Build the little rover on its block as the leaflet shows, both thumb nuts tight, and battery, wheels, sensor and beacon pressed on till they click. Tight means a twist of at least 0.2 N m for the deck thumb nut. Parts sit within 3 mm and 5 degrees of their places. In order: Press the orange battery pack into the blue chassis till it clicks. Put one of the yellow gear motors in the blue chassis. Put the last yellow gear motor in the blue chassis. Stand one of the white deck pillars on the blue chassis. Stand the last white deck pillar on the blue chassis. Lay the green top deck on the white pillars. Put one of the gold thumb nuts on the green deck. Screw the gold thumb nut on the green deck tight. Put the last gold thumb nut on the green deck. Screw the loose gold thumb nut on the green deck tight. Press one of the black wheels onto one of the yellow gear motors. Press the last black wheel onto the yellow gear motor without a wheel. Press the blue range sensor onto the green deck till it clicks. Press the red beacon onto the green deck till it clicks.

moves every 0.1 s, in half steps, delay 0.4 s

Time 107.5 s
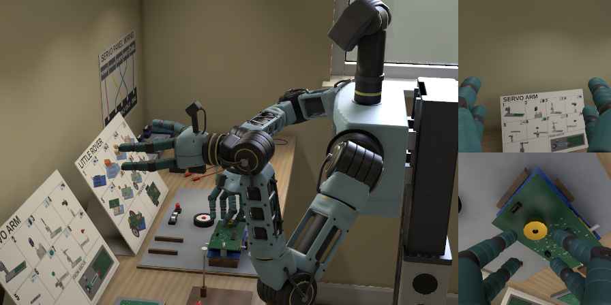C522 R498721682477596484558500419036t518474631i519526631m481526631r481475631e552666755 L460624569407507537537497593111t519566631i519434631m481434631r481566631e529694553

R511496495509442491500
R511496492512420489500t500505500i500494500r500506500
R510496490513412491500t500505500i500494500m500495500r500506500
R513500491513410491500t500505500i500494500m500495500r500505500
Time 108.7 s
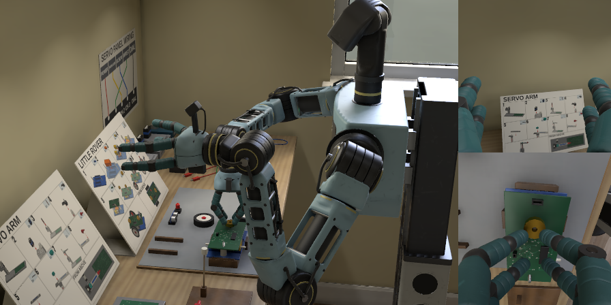C522 R502720680500599489600500499009t518487631i519512631m481515631r481488631e544663751 L460624569407507537537497593111t519566631i519434631m481434631r481566631e530694553

R513510508500414500500i500503501r500498501
R509516506500438500500
R505516504500472500500
R496512498500536500500
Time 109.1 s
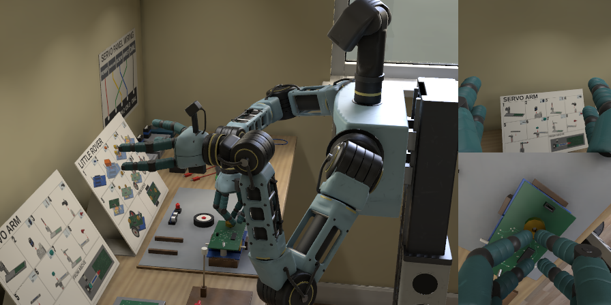C522 R504720681505600492584500554000t518492630i519506629m481508629r481494629e542661750 L460624569407507537537497593111t519566631i519434631m481434631r481566631e529694553

R491510494500594500500
R484510494500636500500
R480510497499654498500t500499501e506518498
R480510499497658500500t501498501e506516498
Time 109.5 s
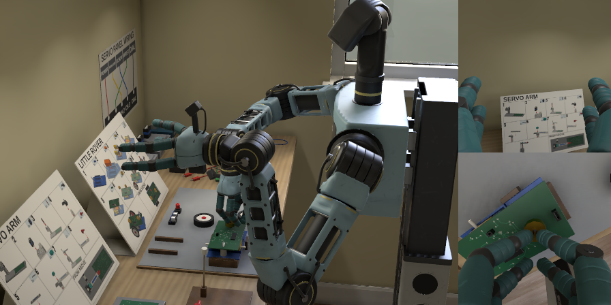C522 R505722681506600494568500573002t519491631i519509631m481510631r481490631e542661749 L460624569407507537537497593111t519566631i519434631m481434631r481566631e529694553

R479510505497660500500e506516498
R481510508498660501500e506518498
R483510514498662501500e508522497
R485510518498662501500i500502501e508520497
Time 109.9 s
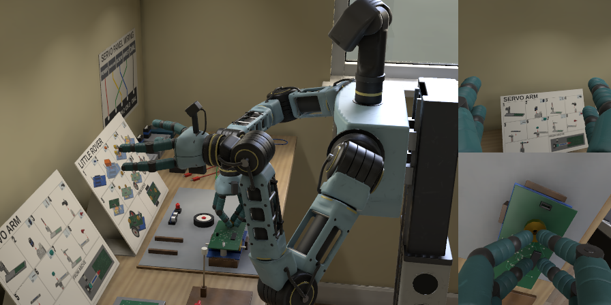C522 R502722680500600492600500501002t518491631i519510631m481510631r481490631e542663749 L460624569407507537537497593111t519566631i519434631m481434631r481566631e530694553

R491510521497662500500t500498501
R494510523498660501500
R500510524498660501500
R506510523498660501500
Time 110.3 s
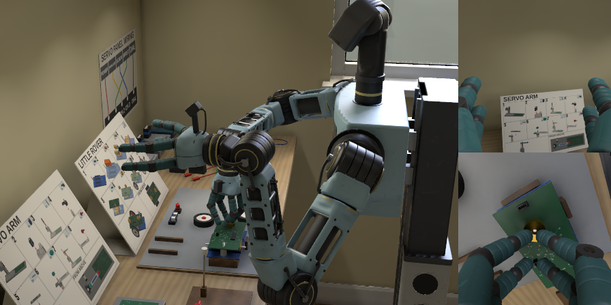C522 R498722682493600495564501423002t519490631i519509631m481510631r481490631e543666749 L460624569407507537537497593111t519566631i519434631m481434631r481566631e529694553

R511510522498662501500i500503502
R515510518501662502500
R519510516501660502500t501498502e509528491
R522510511501660502500i500504502e509528491
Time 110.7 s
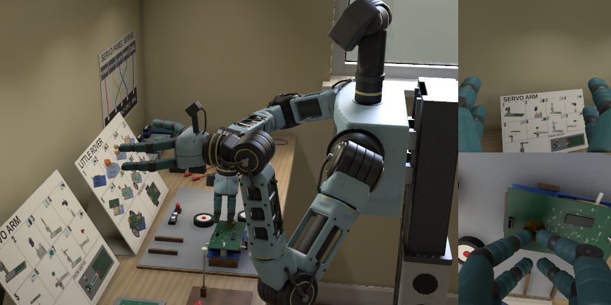C522 R497722685492600502481500402002t518490631i519509630m481510631r481490631e544669748 L460624569407507537537497593111t519566631i519434631m481434631r481566631e530694553

R525510507501660502500e510530490
R526510502501662502500e509530489
R525512497503662500500e504518492
R523512491503662500500t500497501i500504501e501508494
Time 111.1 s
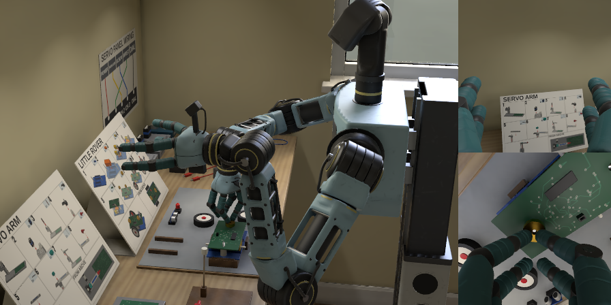C522 R500722689496600507412500453002t519490631i519509631m481510631r481490631e546673747 L460624569407507537537497593111t519566631i519434631m481434631r481566631e530694553

R521512488502660499500e500502497
R517512483502660499500i500505501e503512493
R513510481502660499500t501496501e508524490
R509510479502662499500e510534483
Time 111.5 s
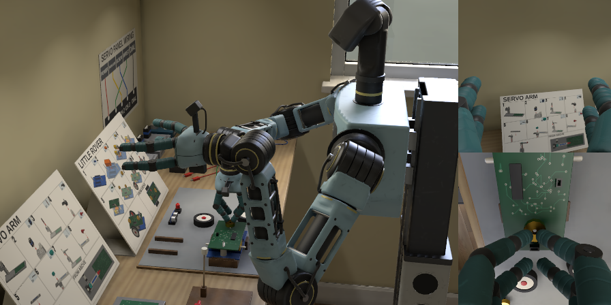C522 R504722689503600507408500538002t519491631i519509631m481510631r481490631e547676746 L460624569407507537537497593111t519566631i519434631m481434631r481566631e529694553

R505510479502654499500i500504502e512534482
R503510483502612499500
R501510492500564497500t501496502
hold
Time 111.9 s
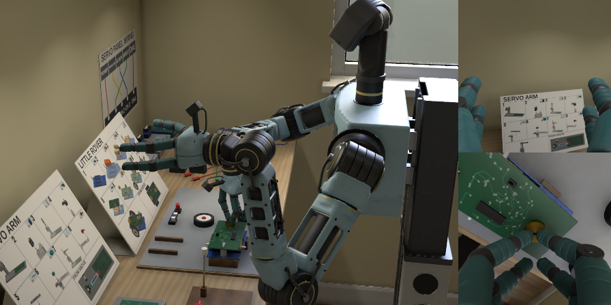C522 R506722686507600501471501596003t518491631i519510630m481510631r481490631e548678745 L460624569407507537537497593111t519566631i519434631m481434631r481566631e529694553

R502510499i500505503
hold
Rt501495502
R501504504500476497500
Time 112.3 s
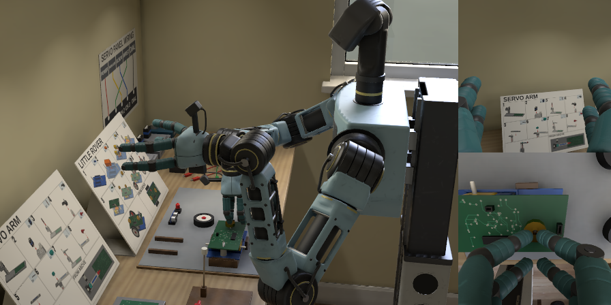C522 R506722684507600498519501598003t519491631i519510631m481510631r481490631e549681744 L460624569407507537537497593111t519566631i519434631m481434631r481566631e530694553

R501494512499430498500e488474511
R500490517499386498500e481454521
R496494522499358498500t500498501e482448523
R493498522500348500500t499502499i500500499e484456516
R491500521500346500500t499504498i500497498e489464512
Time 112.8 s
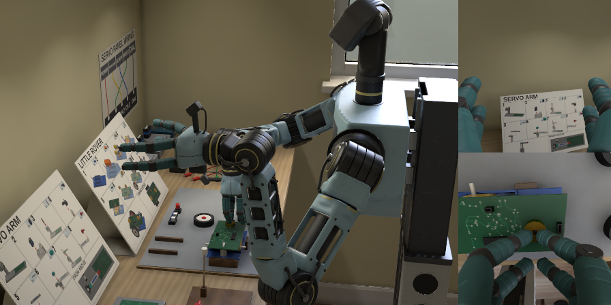C522 R506722684508600499513500599004t519490631i519510631m481510631r481490631e548680744 L460624569407507537537497593111t519566631i519434631m481434631r481566631e529694553

R487500516500346500500
R482500513499346498500i500497499
R480500507499344498500t500501500
R480500502500344500500
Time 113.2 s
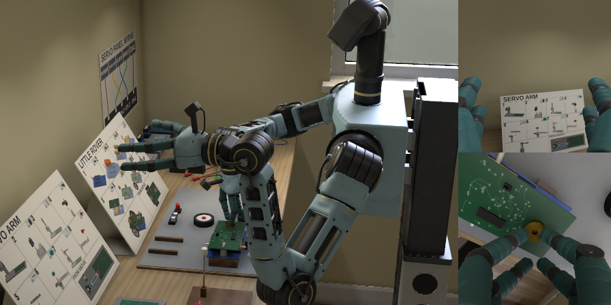C522 R505721687507600504450500587011t519486633i519514633m481510631r481490631e546674746 L460624569407507537537497593111t519566631i519434631m481434631r481566631e529694553

R479498498498344501500
R481498494498346501500e493472507
R482498488500346500500
R487500485500346500500
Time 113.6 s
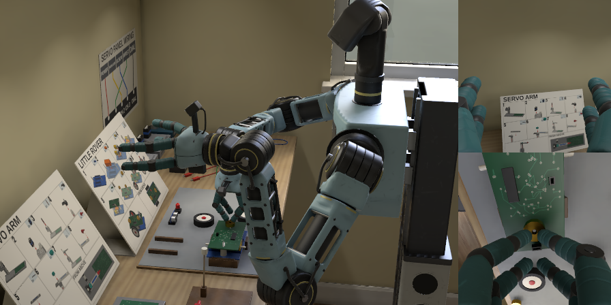C522 R502721689502600508402500518004t519490631i519510631m481510631r481490631e544670748 L460624569407507537537497593111t519566631i519434631m481434631r481566631e529694553

R489500481500344500500
R495500479498344501500
R499500478498344501500
R505498479498346501500
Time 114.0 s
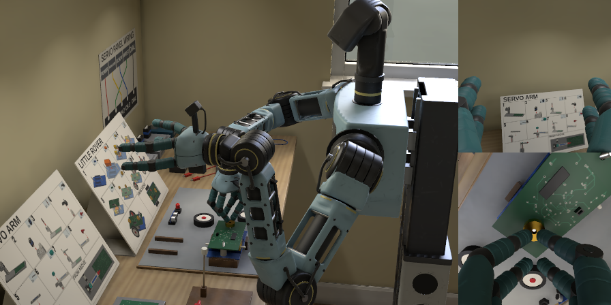C522 R499721688494600506423500436003t519490631i519510631m481510631r481490631e543666749 L460624569407507537537497593111t519566631i519434631m481434631r481566631e529694553

R508498480500346500500
R513498481500346500500
R516500484500344500500
R521500488500344500500
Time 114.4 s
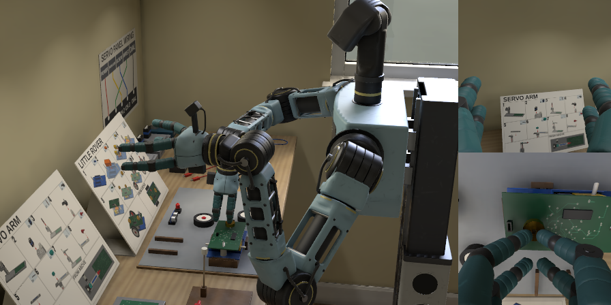C522 R497721684491600499510500400003t519490631i519510631m481510631r481490631e543663750 L460624569407507537537497593111t519566631i519434631m481434631r481566631e529694553

R524500493498344501500
R525498497498346501500
R524500503498346501500e496484501
R523504506500344500500e492482499
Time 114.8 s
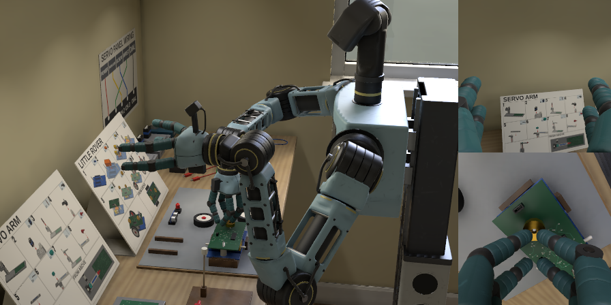C522 R499721681494600493576500435003t519490631i519510631m481510631r481490631e542661750 L460624569407507537537497593111t519566631i519434631m481434631r481566631e529694553

R519508509500370500500
R512512506500416500500
R504512502500488500500
R493512497500562500500
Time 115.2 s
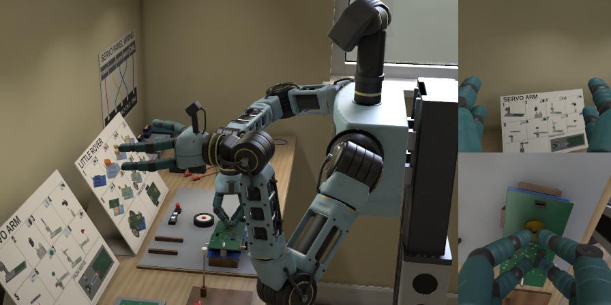C522 R503721680502600491597500526003t519490631i519510631m481510631r481490631e542659750 L460624569407507537537497593111t519566631i519434631m481434631r481566631e529694553

R485512493499616498500
R479512495499646498500i500501500
R478512501499656498500t500499501
R479512505497660500500
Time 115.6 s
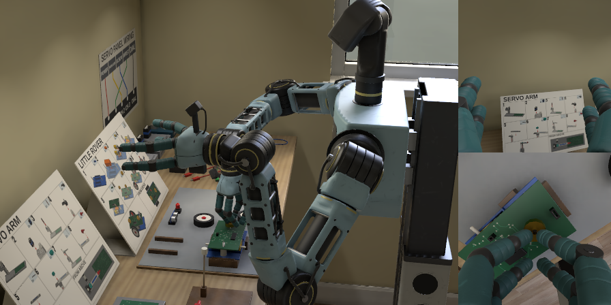C522 R505722681505600494576501565003t519490631i519510631m481510631r481490631e541658750 L460624569407507537537497593111t519566631i519434631m481434631r481566631e529694553

R481510508498660501500i500500501e507516500
R483510514498662501500t500498501e507516500
R487510516498662501500e506516498
R489512520498662501500t500498501e507520500
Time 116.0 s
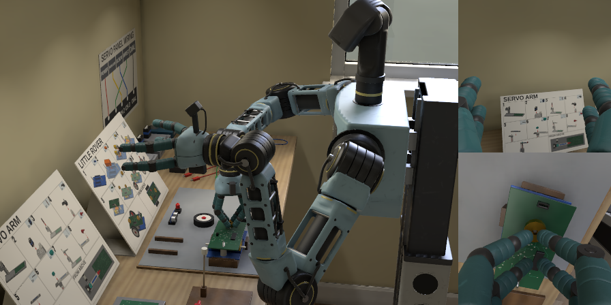C522 R501722680499600492600500491003t518491630i519510630m481510631r481490631e542661749 L460624569407507537537497593111t519566631i519434631m481434631r481566631e529694553

R494512523498660501500
R500512524498660501500
R504512524498660501500
R509512523500662503500e506516498
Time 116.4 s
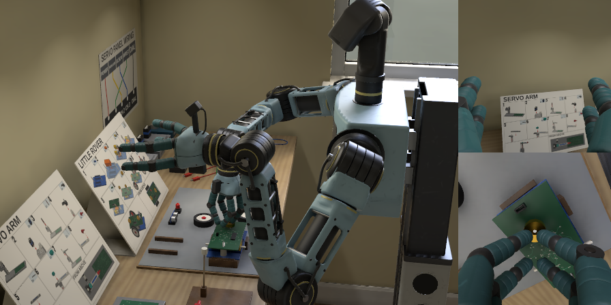C522 R498722682493600496556501417003t518490631i519510631m481510631r481490631e542663749 L460624569407507537537497593111t519566631i519434631m481434631r481566631e530694553

R514512520501662502500t501498501i500502502e503512498
R517512517501662502500
R522512514501660502500
R526512509501660502500
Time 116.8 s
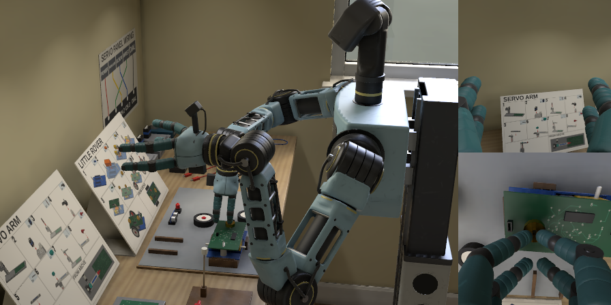C522 R497722686493600502471500404003t518490631i519509631m481510631r481490631e543666749 L460624569407507537537497593111t519566631i519434631m481434631r481566631e529694553

R527512503503660500500t501499501
R528512498503660500500i500503502
R526512492503660500500i500504502e509532489
R524512488502660499500t501499501e509532489
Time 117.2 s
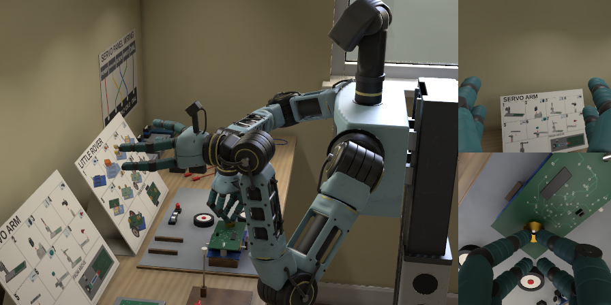C522 R500722689497600507407500462003t518489631i519508631m481510631r481490631e544668748 L460624569407507537537497593111t519566631i519434631m481434631r481566631e529694553

R518512485503662498500e508532487
R516512481502662496500
R511512478502662496500
R506512477500660497500i500504501
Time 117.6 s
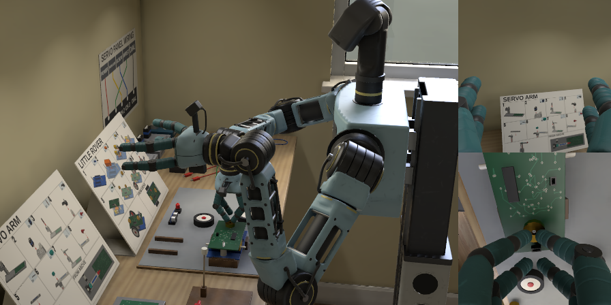C522 R504722688503600506412500547003t519490631i519509631m481510631r481490631e546673747 L460624569407507537537497593111t519566631i519434631m481434631r481566631e529694553

R503512480502634499500
R502512489500588497500
Ri500504502
hold
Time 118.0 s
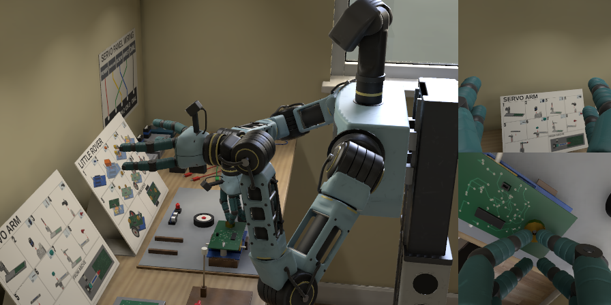C522 R506722685508600501481501598003t519491631i519509631m481510631r481490631e548679745 L460624569407507537537497593111t519566631i519434631m481434631r481566631e529694553

Rt500497501
R503512500500502497500
hold
R504510502500494497500t499497502
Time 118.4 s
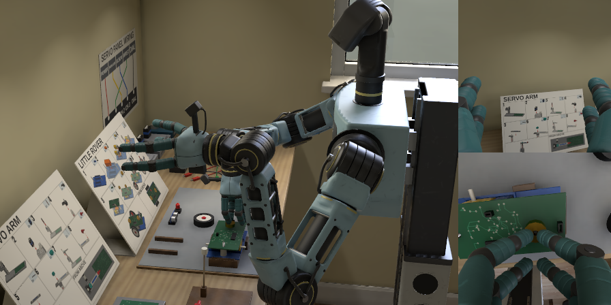C522 R506722683507600497528501596003t519491631i519510631m481510631r481490631e549681744 L460624569407507537537497593111t519566631i519434631m481434631r481566631e529694553

R504500509500452497500t499496502
R504492517499404498500e488472511
R502492520499366498500e486464515
R499498523499350498500i500502501e486464515
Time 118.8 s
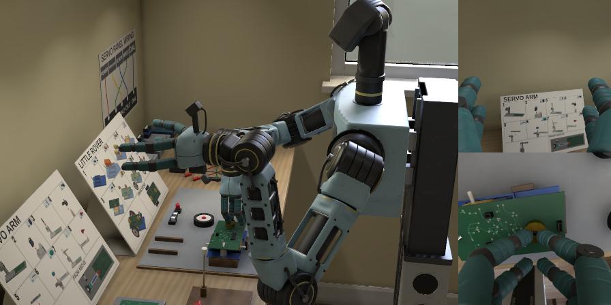C522 R506722683507600497529500596003t519491631i519510631m481510631r481490631e548681744 L460624569407507537537497593111t519566631i519434631m481434631r481566631e529694553

R493500522499344498500t500501499i500498499e486466512
R489502520500342500500t500503499
R484500516500342500500
R481498511500342500500i500498499
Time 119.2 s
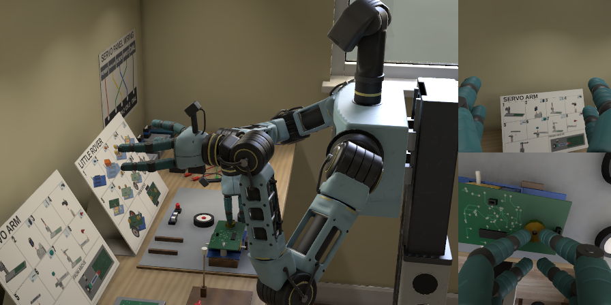C522 R506722685508600501479500598009t518487633i519513633m481510631r481490631e547677746 L460624569407507537537497593111t519566631i519434631m481434631r481566631e529694553

R479498508500342500500
R478498501500342500500t500500499
R480500497500342500500e490470507
R481500491500342500500
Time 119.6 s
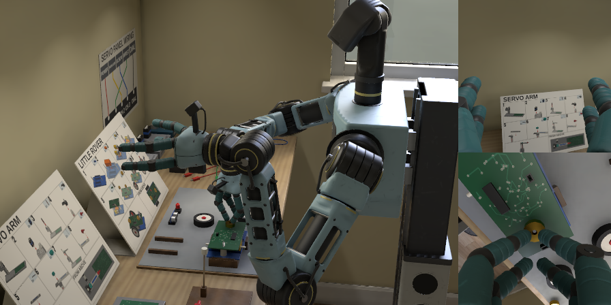C522 R504722688504600507417500555006t518490632i519511632m481510631r481490631e545673747 L460624569407507537537497593111t519566631i519434631m481434631r481566631e529694553

R484500487500342500500
R486498483500342500500
R491498480498342501500
R495498479497342500500
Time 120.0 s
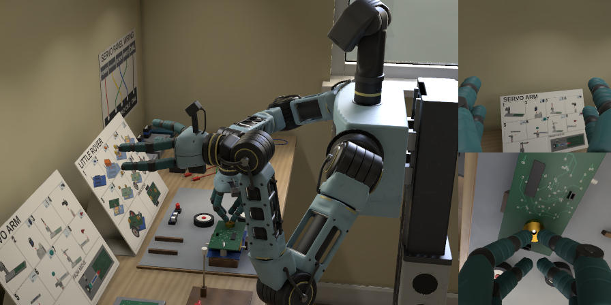C522 R500722688496600508408500460004t518490631i519510631m481510631r481490631e544668749 L460624569407507537537497593111t519566631i519434631m481434631r481566631e529694553

R502500479499342498500e495478503
R505500479500342500500
R511498480498342501500
R515498482498342501500
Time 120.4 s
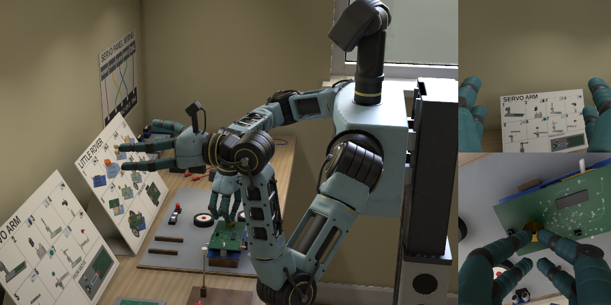C522 R497722686492600503463500407004t518490631i519510631m481510631r481490631e543665749 L460624569407507537537497593111t519566631i519434631m481434631r481566631e529694553

R520498486498342501500
R522500489500342500500
R523500494500342500500
R523500498500342500500e493482500
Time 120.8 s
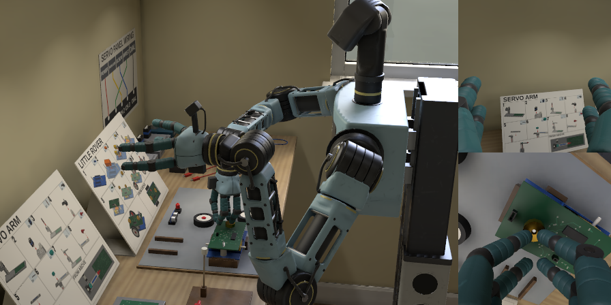C522 R498722682493600495558500418004t518490631i519510631m481510631r481490631e542661750 L460624569407507537537497593111t519566631i519434631m481434631r481566631e530694553

R525502504498342501500
R523504508498350501500
R517510507500392500500
R508512504500448500500
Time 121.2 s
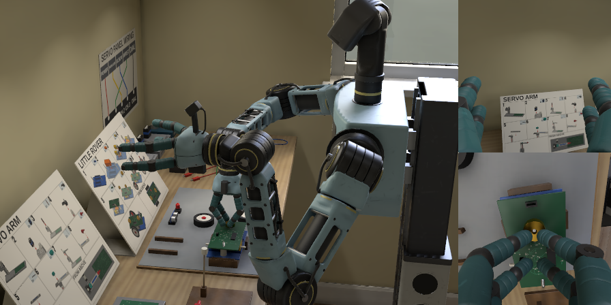C522 R501722680500600492600500493004t518490631i519510631m481510631r481490631e542660750 L460624569407507537537497593111t519566631i519434631m481434631r481566631e530694553

R497512500500526500500
R489512495499590498500
R482512495499634498500t501500501
R479510498499652498500i500500501e504516499
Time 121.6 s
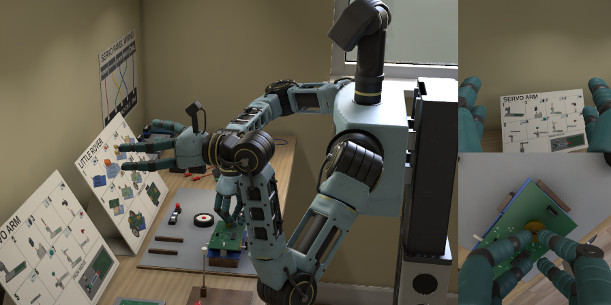C522 R504722681505600493580500560004t518490631i519510631m481510631r481490631e541658750 L460624569407507537537497593111t519566631i519434631m481434631r481566631e530694553

R480510502500658500500t501501500i500497499m500497499r500504498e504514499
R479512508498660501500t500504498i500492497m500491497r500509496e506514501
R482512513498662501500t500505498i500490496m500490496r500510496
R484510516498662501500i500492497m500493497r500506497
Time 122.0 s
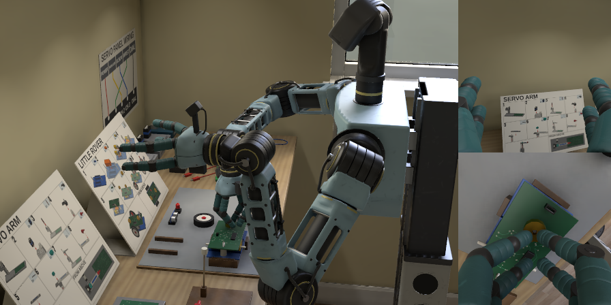C522 R503722680502600492594500534004t518490630i519510631m481510631r481490631e541659750 L460624569407507537537497593111t519566631i519434631m481434631r481566631e530694553

R491508519497662500500
R497508520498660501500
R501508522498660501500t500497502i500505502m500504501r500496501
R505508521498662501500e508522497
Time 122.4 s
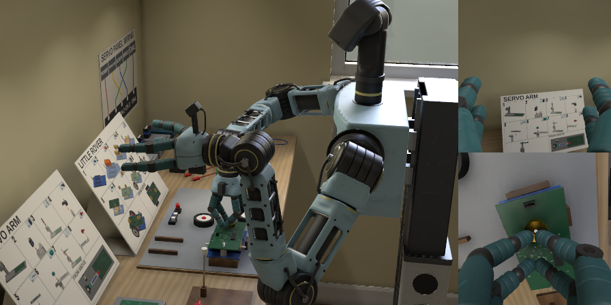C522 R498723681494600494580501440000t518492629i519505629m481506630r481494629e542662749 L460624569407507537537497593111t519566631i519434631m481434631r481566631e529694553

R508508519498662501500t501497503r500497502e507522495
R511510519498662501500t501497502r500498501e507522495
R517510517500660503500t501497502i500503502e508526494
R520512515501660502500i500502501e508526494
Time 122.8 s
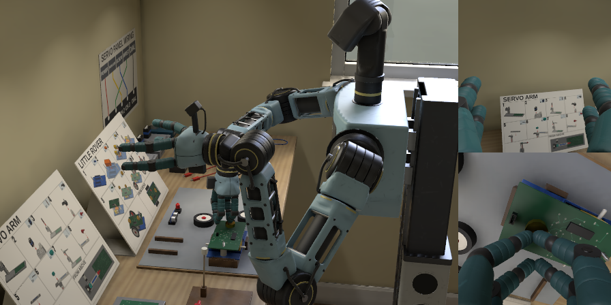C522 R497723684492600499516501401000t518492629i519506629m481507630r481493629e543664749 L460624569407507537537497593111t519566631i519434631m481434631r481566631e529694553

R523510508501660502500t501497502
R525512504501662502500
R524512500501662502500
R525512494503662500500i500502501
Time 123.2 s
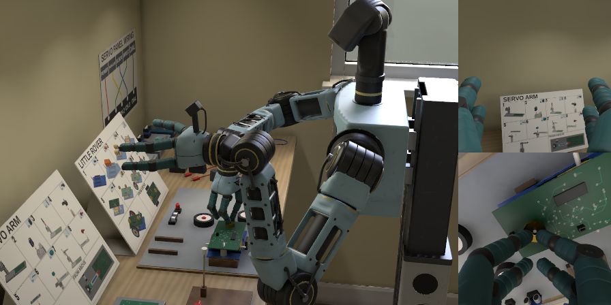C522 R499722688495600506425500433002t518491631i519509630m481510631r481490631e544668749 L460624569407507537537497593111t519566631i519434631m481434631r481566631e529694553

R522512489503662500500t501496502e509534489
R520512486503660500500i500503501e510532486
R516512481502660499500e510534486
R512512479502660499500i500503502e513536484
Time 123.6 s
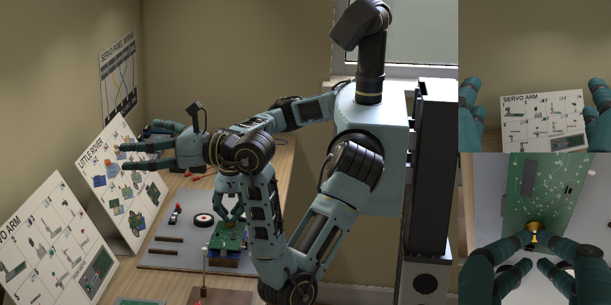C522 R503722689501600507401500516002t519491631i519509631m481510631r481490631e546673747 L460624569407507537537497593111t519566631i519434631m481434631r481566631e529694553

R507512478502662499500t501495502e512538482
R504512478503654498500
R501512484502612496500
R500512490500564497500
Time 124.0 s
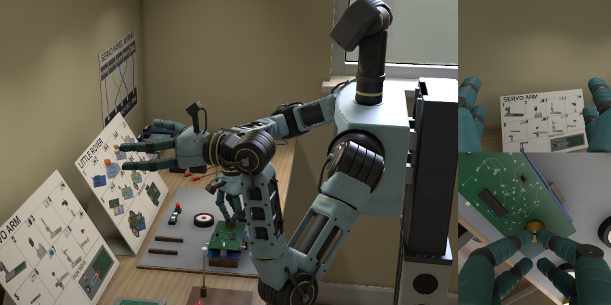C522 R506722687507600503450501586002t519491631i519510631m481510631r481490631e547677746 L460624569407507537537497593111t519566631i519434631m481434631r481566631e529694553

Rt500495502
Rt500494502
Ri500504502
hold
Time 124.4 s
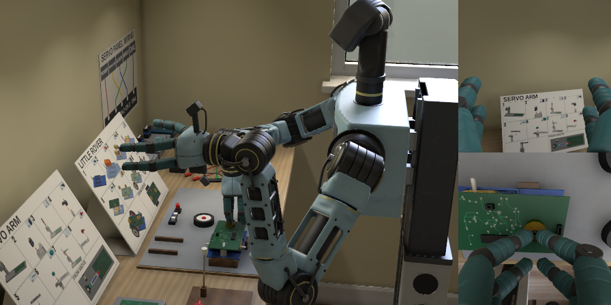C522 R506722683507600498523501597002t519491631i519509631m481510631r481490631e549682743 L460624569407507537537497593111t519566631i519434631m481434631r481566631e529694553

R502506503500474497500
R502494510500428497500
R501490519500384497500e481456518
R499494523499356498500i500504501e480444524
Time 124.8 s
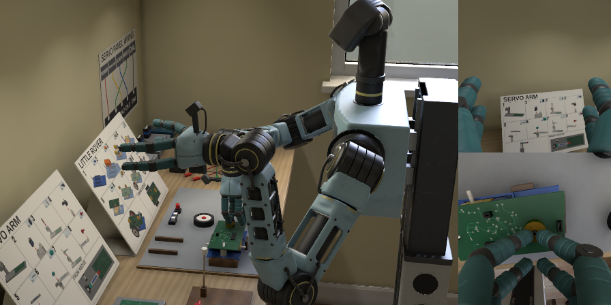C522 R506722683507600497529501596002t519491631i519509631m481510631r481490631e549682743 L460624569407507537537497593111t519566631i519434631m481434631r481566631e529694553

R494498523499346498500t500502499i500501500
R492500520499344498500t500504498i500498499
R487500516499342498500
R483500514500342500500t500503499
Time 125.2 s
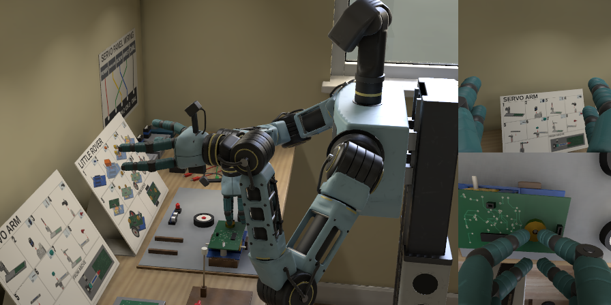C522 R506722685508600501489500599010t519486633i519512632m481510631r481490631e547677745 L460624569407507537537497593111t519566631i519434631m481434631r481566631e529694553

R480500509500342500500e491470509
R479500505500342500500i500499499e491468509
R480498499500342500500
R479498495500342500500
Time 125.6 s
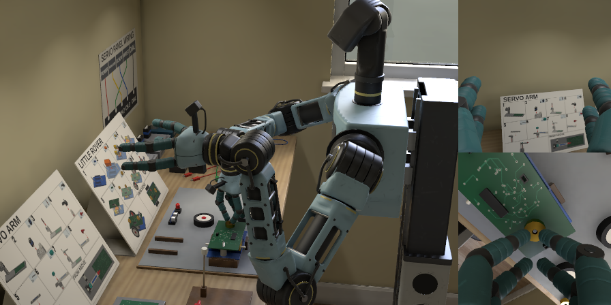C522 R505722688505600506423500564007t519489631i519512632m481510631r481490631e545673747 L460624569407507537537497593111t519566631i519434631m481434631r481566631e529694553

R482498488500344500500
R484500484500344500500
R489500481499342498500
R493498480499342498500
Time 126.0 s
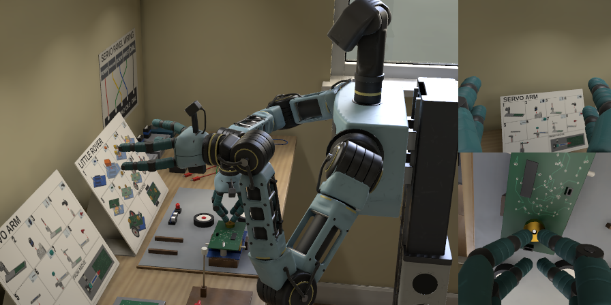C522 R501722689498600508402500481004t519490631i519510631m481510631r481490631e544668748 L460624569407507537537497593111t519566631i519434631m481434631r481566631e530694553

R498498480498342501500
R504498478498342501500
R508500480498342501500
R513500481500342500500
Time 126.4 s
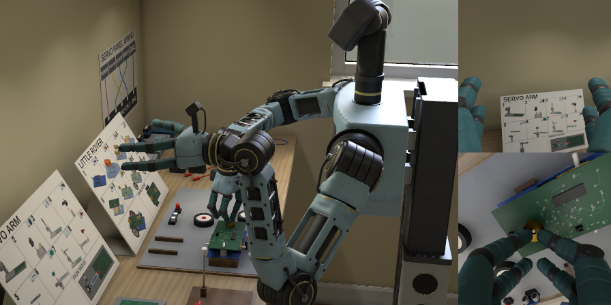C522 R498722686492600504452500412003t519490631i519510631m481510631r481490631e543665749 L460624569407507537537497593111t519566631i519434631m481434631r481566631e530694553

R516500484500342500500
R521498488500342500500
R523498491498342501500
R525498497498342501500e496484501
